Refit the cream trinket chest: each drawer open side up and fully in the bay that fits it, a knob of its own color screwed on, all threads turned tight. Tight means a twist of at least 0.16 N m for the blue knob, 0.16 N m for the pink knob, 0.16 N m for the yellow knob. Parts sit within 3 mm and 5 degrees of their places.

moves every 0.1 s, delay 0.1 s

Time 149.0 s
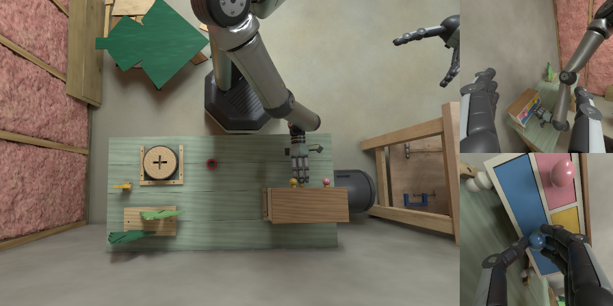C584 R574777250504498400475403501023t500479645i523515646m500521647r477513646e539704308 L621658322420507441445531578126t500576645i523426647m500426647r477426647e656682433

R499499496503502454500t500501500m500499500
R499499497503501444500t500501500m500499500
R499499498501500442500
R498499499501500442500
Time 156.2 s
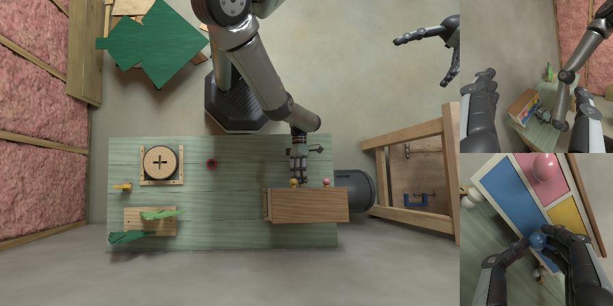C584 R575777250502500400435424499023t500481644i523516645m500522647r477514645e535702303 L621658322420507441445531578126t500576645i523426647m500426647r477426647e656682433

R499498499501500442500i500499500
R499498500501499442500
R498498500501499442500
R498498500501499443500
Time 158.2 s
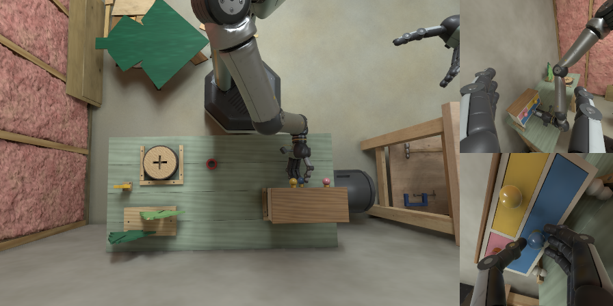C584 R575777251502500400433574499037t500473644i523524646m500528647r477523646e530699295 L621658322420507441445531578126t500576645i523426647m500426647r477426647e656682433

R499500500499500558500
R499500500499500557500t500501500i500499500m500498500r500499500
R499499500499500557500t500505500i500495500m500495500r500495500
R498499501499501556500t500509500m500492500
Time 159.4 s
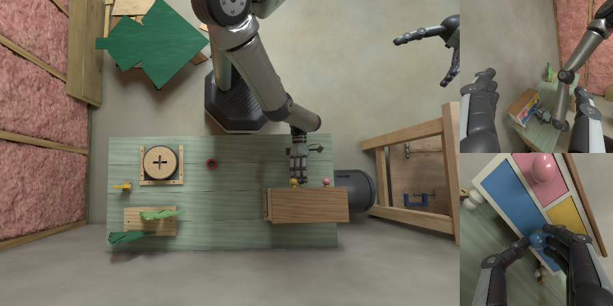C584 R575777251502500400443418498024t500480644i523518646m500522647r477518646e536703305 L621658322420507441445531578126t500576645i523426647m500426647r477426647e656682433

R499498500501500442500t500504499
R499499500501500442500t500505498m500493498
R499498500501500442500
R498498500501499442500t500507498i500498500m500491498r500498500
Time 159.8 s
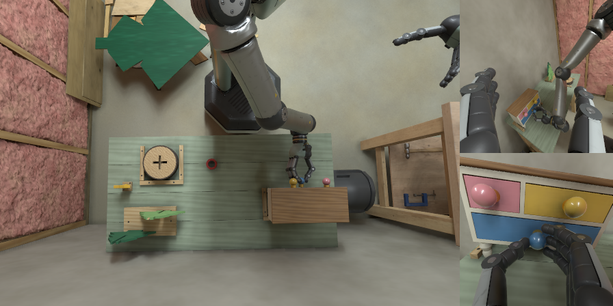C584 R575777250501500400400491499024t500481644i523517645m500523647r477517646e532701298 L621658322420507441445531578126t500576645i523426647m500426647r477426647e656682433

R498499500501499443500
R498499500501500443500
R498499500501500442500r500498500
R498499500501499442500t500508498i500499500
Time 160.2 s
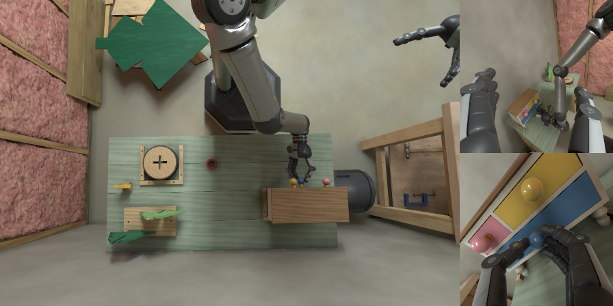C584 R575777250501501400429570499023t500481644i523516645m500522647r477516646e530699294 L621658322420507441445531578126t500576645i523426647m500426647r477426647e656682433

R498500500501499443500
R498500500501500443500t500506499m500493499
R499500500501500442500t500502499m500498499
R499500500501499450500t500500499i500501500m500501500r500501500
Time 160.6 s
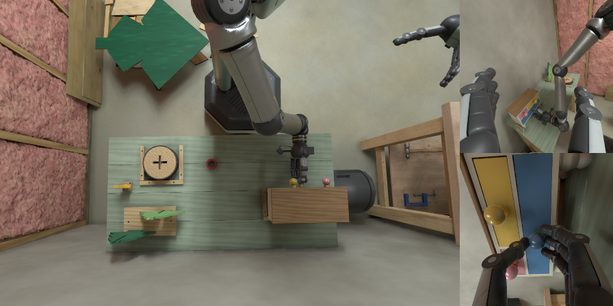C584 R574776251501500400519598501023t500480645i523515645m500522647r477514646e529698294 L621658322420507441445531578126t500576645i523426647m500426647r477426647e656682433

R499500500500499490500t500499500i500502500r500502500
R499500500499500534500m500501500
R499500500499501554500t500499500i500502500m500502500r500502500
R500499500499501558500t500497500i500504500m500504500r500504500
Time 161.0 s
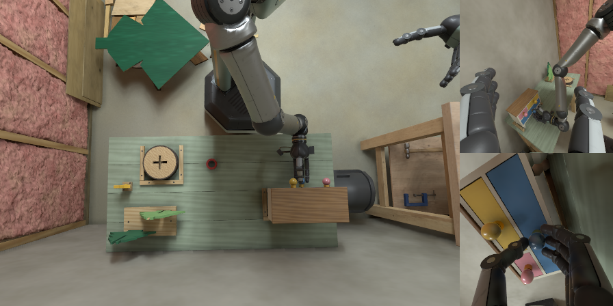C584 R574777250502500400514599500027t500478645i523516645m500523647r477516646e529698294 L621658322420507441445531578126t500576645i523426647m500426647r477426647e656682433

R500499500499500559500t500493500i500509501m500506500r500509501
R499500500499500558500t500493500m500504500r500509501
R499500500499501557500t500495500i500507501m500501499r500507501
R499499501499501557500t500498500r500504500e503502505
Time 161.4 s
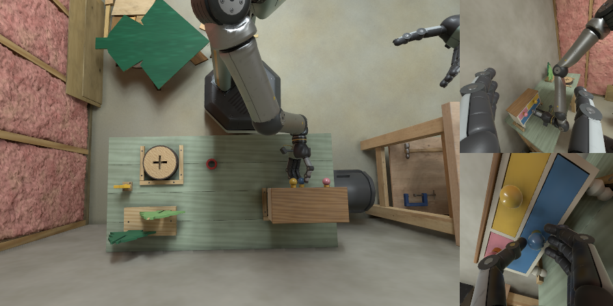C584 R574777250502500400441580499036t500473645i523523646m500528647r477523646e530699294 L621658322420507441445531578126t500576645i523426647m500426647r477426647e656682433

R499499501499501557500
R499499500499500557500
R499500501499500558500r500501500
R498500500499501558500t500501500i500498500m500499500r500499500
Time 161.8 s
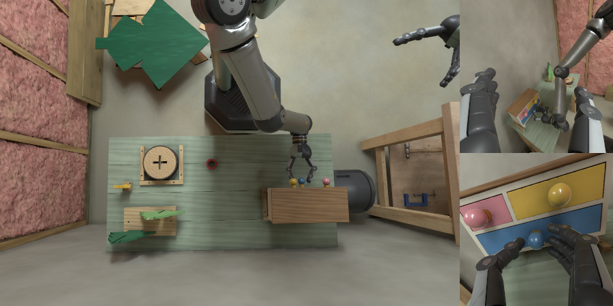C584 R575777250502501400400496498038t500472645i523526647m500527646r477526646e532700298 L621658322420507441445531578126t500576645i523426647m500426647r477426647e656682433

R499499501499501557500t500505500i500495500m500495500r500495500
R499499500499500556500t500508500m500492500r500492500
R498500501499500557500t500505500i500495500m500495500r500496500
R498499501498501553500t500505500i500495500m500499500r500496500
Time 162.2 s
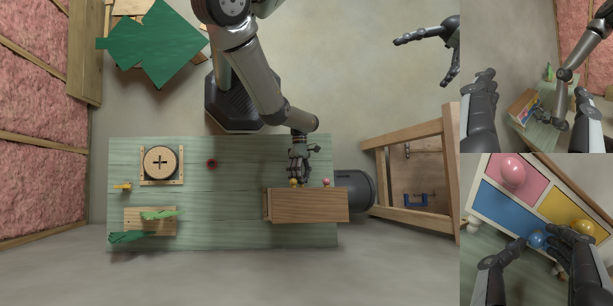C584 R575777250502501400439421498029t500476645i523522647m500523647r477521646e537703305 L621658322420507441445531578126t500576645i523426647m500426647r477426647e656682433

R499498501499501532500t500501500i500499500r500501500
R499498501500500511500t500503499i500500499m500498500r500499500
Rt500506498i500499499m500496499r500497499
Rt500509497i500497499m500494499r500496499
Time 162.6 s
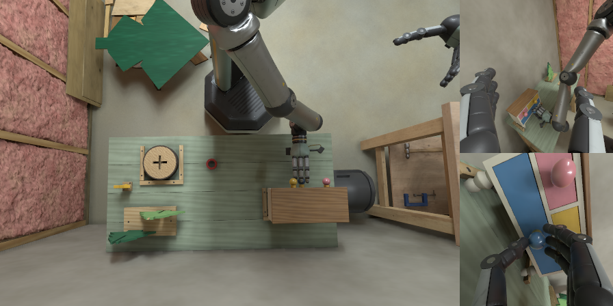C584 R575777250502500400476403499026t500478645i523520646m500523647r477520646e539703309 L621658322420507441445531578126t500576645i523426647m500426647r477426647e656682433

R498499500500501495500e499499497
R499499500500501476500i500497499m500493498r500497499
R499499499501500454500t500507498i500497500m500492498
R499498499501500444500r500498500
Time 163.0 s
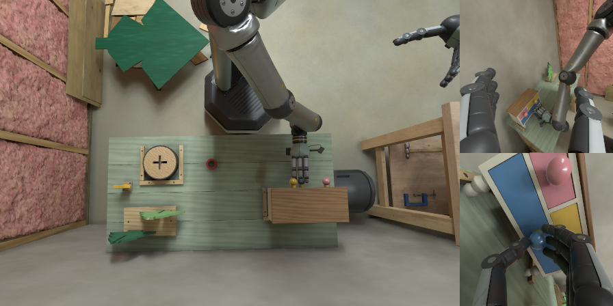C584 R575777250501500400453412500024t500481644i523517645m500523647r477516645e537703305 L621658322420507441445531578126t500576645i523426647m500426647r477426647e656682433

R499498499501500441500
R499498499500499442500t500507498
R498498499500499443500m500491498r500499500
R498498499501499442500i500499500r500499500
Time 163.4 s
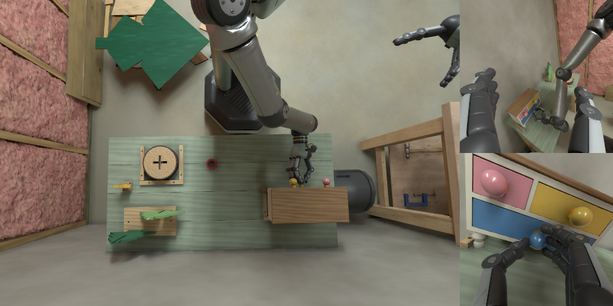C584 R575777250501500400402480499023t500481644i523515646m500522647r477515645e532701298 L621658322420507441445531578126t500576645i523426647m500426647r477426647e656682433

R498499499501500443500
R498499499500500442500r500499500
R498499499500499443500
R498500499501499442500
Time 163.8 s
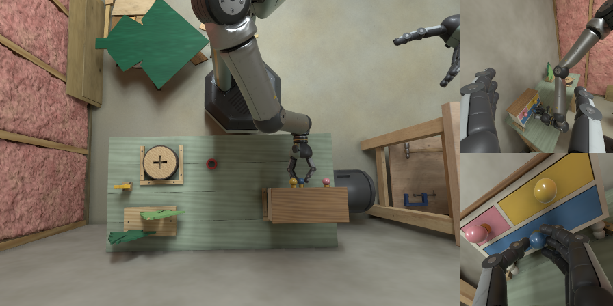C584 R575776250500500400422563500023t500481644i523514645m500522647r477514645e530699295 L621658322420507441445531578126t500576645i523426647m500426647r477426647e656682433

R498500499501499443500
R498500499500499443500
R498500499500499442500t500506498m500493498
R499500499501499442500t500502500m500498500
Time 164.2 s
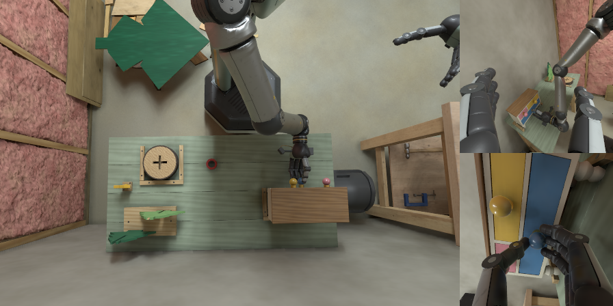C584 R574776250501500400486599500023t500481644i523514645m500522647r477514645e529698294 L621658322420507441445531578126t500576645i523426647m500426647r477426647e656682433

R499500500501499450500t500499500m500501500
R499500500500500490500i500501500r500501500
R499500499499500534500i500502500m500501500r500502500
R499500499499500554500t500499500m500501500
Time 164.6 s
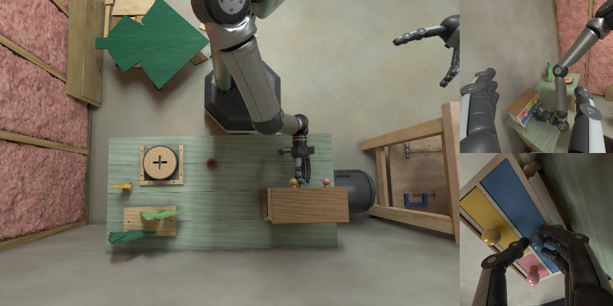C584 R574776250500500400534594500026t500479645i523515645m500523647r477514645e529698294 L621658322420507441445531578126t500576645i523426647m500426647r477426647e656682433

R500499500500500558500t500497500i500504500m500503500r500504500
R500500501500501559500t500493500i500509501m500507500r500509501
R500500501499501558500t500493500i500510501m500505500r500510501
R499499501499500557500t500495500m500502500r500508501
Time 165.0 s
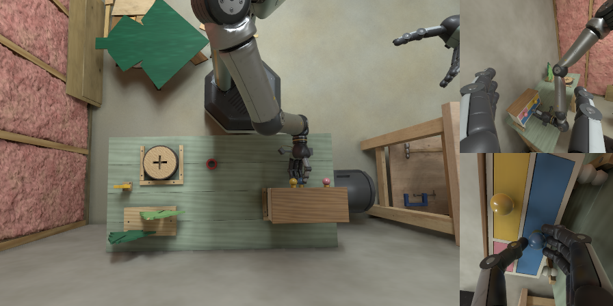C584 R574777250501500400460592500032t500476645i523519646m500526647r477518645e530698294 L621658322420507441445531578126t500576645i523426647m500426647r477426647e656682433

R499499500500500557500m500499499e503502503
R499500500500501557500i500502500r500503500
R499500500499501557500t500502500i500498500m500497500r500499500
R499499501499500557500t500505500i500495500m500495500r500496500
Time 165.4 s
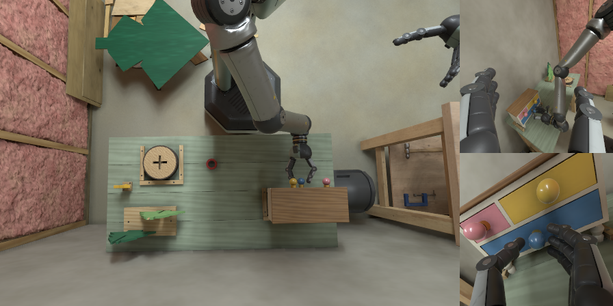C584 R575777250501501400402517499038t500471645i523526646m500527646r477526646e531700297 L621658322420507441445531578126t500576645i523426647m500426647r477426647e656682433

R499499501500500557500t500506500m500492500
R499499500499501556500i500495500m500495500r500496500
R498500500499501557500t500505500i500495500m500500501r500496500e513504517
R498500501500500557500t500505500m500501500r500496500
